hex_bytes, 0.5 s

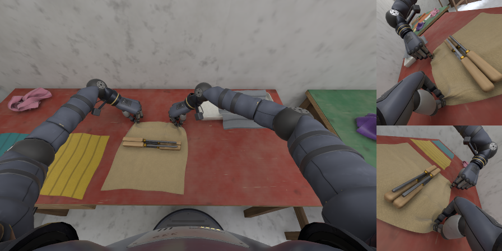R -51 592 433, -3 100 0, -100 -3 1, 0, tips 15 39 125, 17 52 126, 6 44 70, -9 40 62, -21 40 55. L -251 593 452, 2 100 0, -100 2 2, 0, tips 15 -37 125, 17 -50 125, 6 -44 66, -10 -40 59, -21 -39 53. Base. Head 0 54. Camera 1408, 0 81 58, 100 0 0

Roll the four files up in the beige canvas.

8448076F583D7897F7FFF8008008008008008008018017BA80280C7CD7F780C7D78767FC6EB7D078F7E3FFF8008008008008008008017F27D17FF7F37F47FC7F27F7800800800800800
